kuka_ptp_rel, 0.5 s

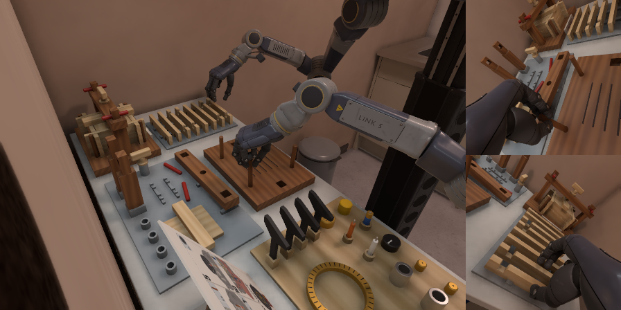R joints 88 36 -61 96 58 -69 -31, 479 -407 81, 19 5 -98, 96 21 20, 34, tips 15 22 125, 24 72 126, 6 72 125, -10 40 66, -22 39 60. L joints 32 64 -81 92 49 -62 28, 544 27 109, 3 -6 -100, -84 53 -6, 2, tips 15 -37 124, 23 -52 125, 6 -56 125, -10 -43 56, -22 -42 51. Torso joints 585. Base. Camera 788 543 549, -29 -75 -59, -93 36 0

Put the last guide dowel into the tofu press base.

R: GRIP(34.6)
L: PTP_REL {A1 0.34, A2 -0.66, A3 -1.74, A4 -0.79, A5 -0.75, A6 1.96, A7 0.19}
L: GRIP(0.0)
